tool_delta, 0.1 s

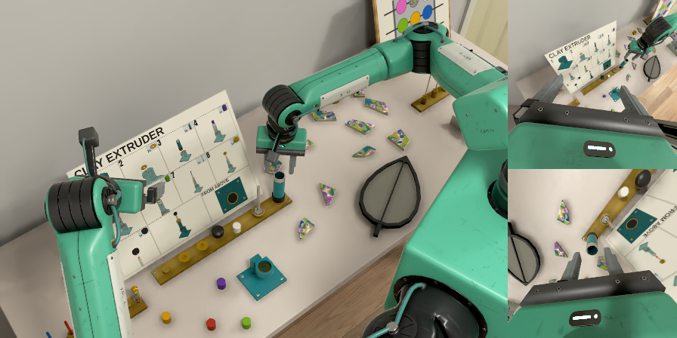R 60 1115 913, -1 100 1, -100 -1 8, 46. L -221 816 628, 9 71 70, 99 -1 -11, 110. Base. Camera 2044, 0 78 63, 100 0 0

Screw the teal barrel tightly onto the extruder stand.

R499500503 L500500500 B500500500
